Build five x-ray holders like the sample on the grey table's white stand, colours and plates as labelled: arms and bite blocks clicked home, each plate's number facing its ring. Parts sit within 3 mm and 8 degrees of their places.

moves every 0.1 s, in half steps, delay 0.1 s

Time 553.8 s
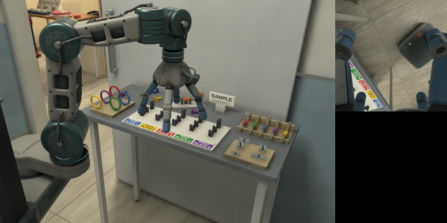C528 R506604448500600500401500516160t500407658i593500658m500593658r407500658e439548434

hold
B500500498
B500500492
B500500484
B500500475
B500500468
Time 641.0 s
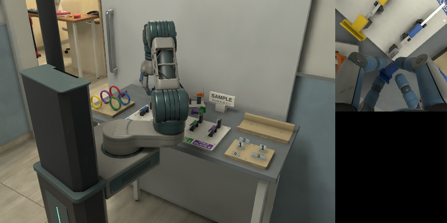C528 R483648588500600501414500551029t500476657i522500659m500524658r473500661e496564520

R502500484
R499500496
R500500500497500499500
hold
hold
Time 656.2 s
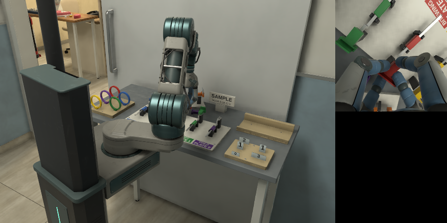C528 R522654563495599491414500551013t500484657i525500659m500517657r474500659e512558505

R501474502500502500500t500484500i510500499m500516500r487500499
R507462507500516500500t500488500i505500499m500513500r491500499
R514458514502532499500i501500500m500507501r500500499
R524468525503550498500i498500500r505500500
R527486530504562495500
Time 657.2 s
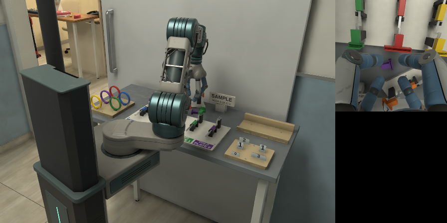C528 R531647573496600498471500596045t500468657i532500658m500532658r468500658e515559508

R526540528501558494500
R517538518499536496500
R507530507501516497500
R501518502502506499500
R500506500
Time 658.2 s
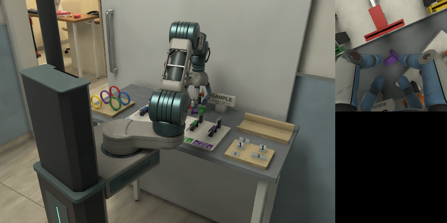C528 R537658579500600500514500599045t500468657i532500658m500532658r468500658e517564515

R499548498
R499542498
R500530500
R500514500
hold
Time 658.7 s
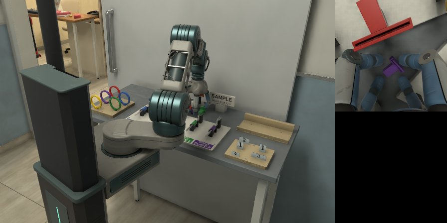C528 R537668579500600500513500599045t500468657i532500658m500532658r468500658e518567518

hold
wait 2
Rt500508501i496500501m500495501r504500501
hold
Ri496500501m500494500r504500501
Ri494500500m500495499r505500500
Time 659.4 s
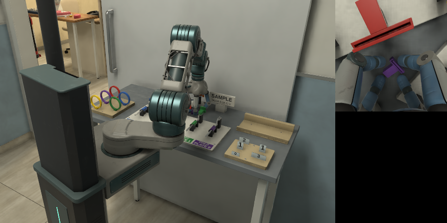C528 R537668578500600500513500599035t500475658i529500659m500529659r471500658e518567518

Ri493500499r506500499
Ri493500499r507500499
Ri492500498r507500499
hold
Rr508500498
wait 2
R500490500
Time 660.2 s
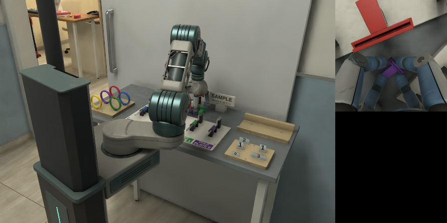C528 R537668578500600500513500599030t500476658i525500659m500525658r475500659e518567518

R500474500
R501446497500504500500
R503426493500510500500
R510418486500520500500
R514422478500532500500
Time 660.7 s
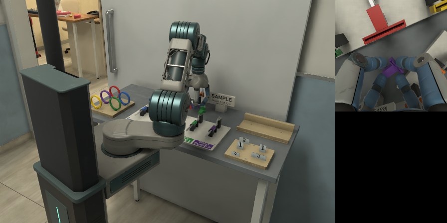C528 R537657578500600500517500599030t500476658i525500659m500525658r475500660e517563515

R519434468500546500500
R524450460498558501500e502486460
R528468455498566501500e503490462
R528482455498568501500e504490466
R526496453500568500500e504494466
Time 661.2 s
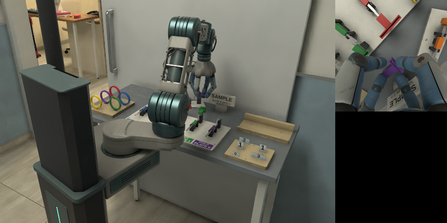C528 R542641569500600501558500581030t500476658i525500659m500525658r475500660e517557504

R528504452500568500500
R528510452500568500500
R528512455498568501500
R528514455498566501500
R528514452500566500500
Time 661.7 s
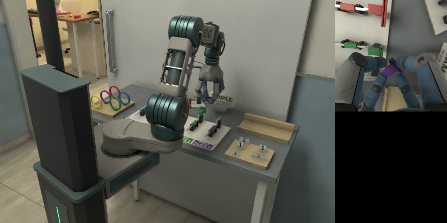C528 R550642556500600500595500530030t500476658i525500659m500525658r475500660e518556495

R526514453500568500500
R526514456500568500500
R525514459500562500500
R524512460499556498500
R517508472499542498500
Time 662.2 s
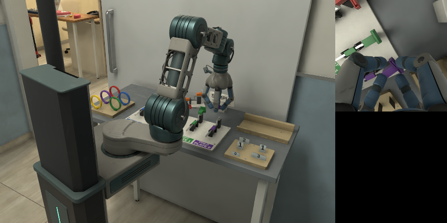C528 R557646544500600500595500470030t500476658i525500659m500525658r475500660e519555489

R510504483500526500500
hold
R501500497500502500500
hold
hold
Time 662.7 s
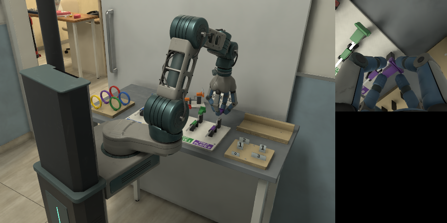C528 R559648540500600500586500449030t500476658i525500659m500525658r475500660e519554487

R500504500500498500500
R501508502498496501500
R499516503498492501500
R501520504498492501500
R499520503499494503500
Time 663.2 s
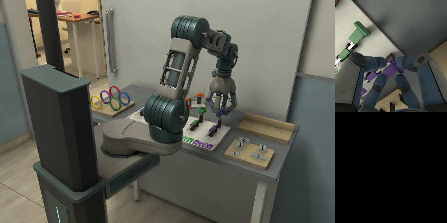C528 R559650540499600499588500453030t500476658i525500659m500525658r475500660e520555488

R500516500
R500510500500500500500e503510498
Re501508497
hold
hold
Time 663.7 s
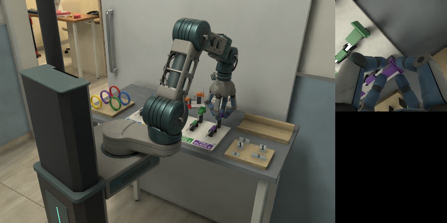C528 R559653540499600499589501454030t500476658i525500659m500525658r475500660e521557489

R502502499489506505500t500506499i496500498m500495500r505500498
R502504499481512508500
R501504502486510507500t500506500m500495500
Rt500505500m500495500
Rt500504500i497500499m500494500
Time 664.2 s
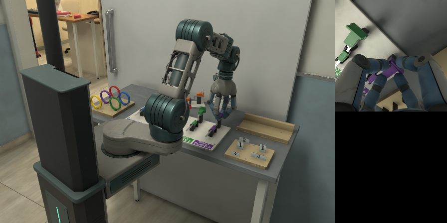C528 R560653540494599490586500449019t500482657i525500659m500520658r475500659e524558494

Rt500505500m500494500
Rt500500499m500494500
R499502498t500504498i490500496m500494497r510500496
R499508498t500510494i480500491m500484491r521500490
R499514498t500517491i471500485m500476484r529500484
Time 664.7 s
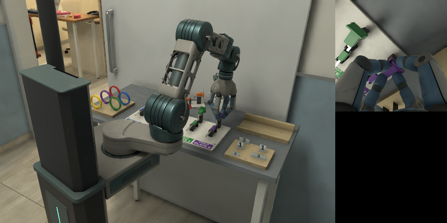C528 R560653540494599490586500449012t500484657i525500659m500516658r476500659e524558494

R499518498t500517490i469500483m500474483r531500482
R499520498m500475484
R499520498500500500500i470500484r530500483
R499518498502500499500m500475484
R501512497
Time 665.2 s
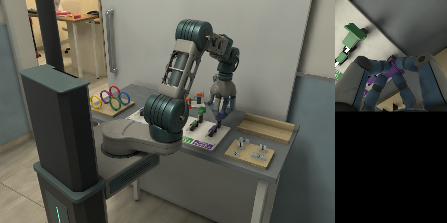C528 R559654540495600491586500449010t500486656i524500658m500515657r477500658e524559494

R501504497
R499498498497500502500
R499494498
R500494500
hold
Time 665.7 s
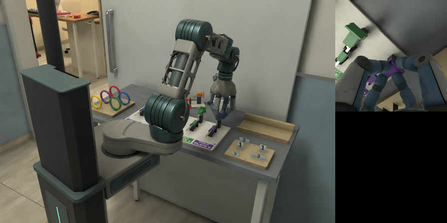C528 R559654540495599491586500449010t500486656i524500658m500515657r477500658e523558494

hold
Rt500508496i484500493m500487493r516500493
R499496498t500501500i501500500m500501500r501500500
R499498498t500498500i502500500m500502500r498500500
Rt500496500i504500500m500504500r496500500
R502490499t500488499i509500499m500513499r491500498
R502480499498498501500t500483500i513500499m500516500r489500499
R501466490502494499500t500488500i508500499m500512500r495500499
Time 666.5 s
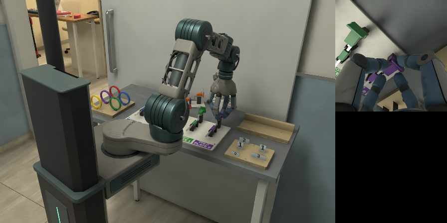C528 R560652540495599491586500449027t500477657i531500658m500523657r471500658e523558494

R503460479505486497500t500494501i499500500
R504468456509474496500i495500500
R505484443511468495500
R505496451511472495500
R505498468508480497500r501500500
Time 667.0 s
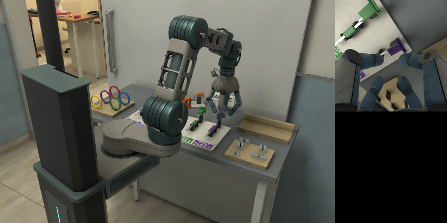C528 R561645531499600497594500467045t500468657i533500658m500532657r467500658e518554483

R503500486504490499500
hold
hold
hold
Rt500497501i504500502m500503501r495500501
Rt500482505i521500504m500518505r479500504
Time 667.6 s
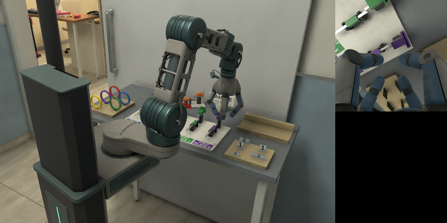C528 R561645528500600500596500473045t500468658i532500658m500532657r468500658e516553478

Rt500460505i553500502m500538505r446500502
Rt500448500i578500486m500553500r422500486
Rt500460496i564500482m500544496r436500482
Rt500476494i538500483m500529494r462500483
Ri515500490r483500489
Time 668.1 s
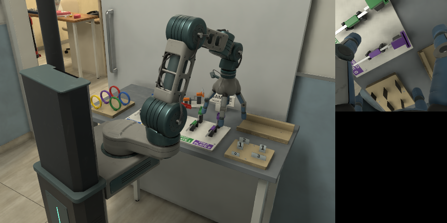C528 R561645528500600500596500473152t500413660i608500650m500584660r392500650e516553478

Ri510500493m500506498r491500493
Ri508500494r492500494
R501500494500496500500t500512500i508500494m500488500r493500495
R503502486500488500500
R504506471500474500500t500511500m500489500
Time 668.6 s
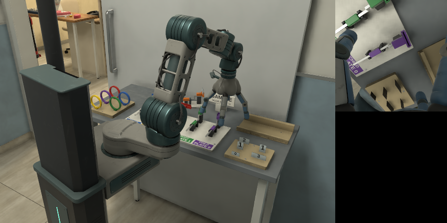C528 R561645527500600500597500475155t500414658i623500639m500587658r377500639e516553478

R506510452500458500500t500511499m500490499
R508514437500446500500t500511500m500489500
R510516428500438500500t500512500m500489500
R512516425500434500500t500512500m500488500
R511516423500434500500t500512500m500489500
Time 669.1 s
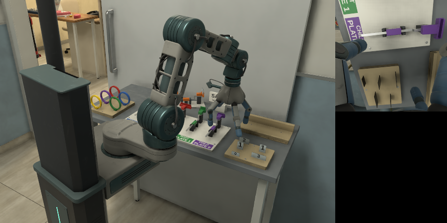C528 R563649512500600500598500521120t500432658i624500638m500571658r376500638e514552471

R511516423499434498500t500512500m500489500
R509516424499434498500t500512500m500489500
R510514428498436501500t500512500m500488500
R510514433498440501500t500512500m500488500
R509512446499452498500t500512500m500488500
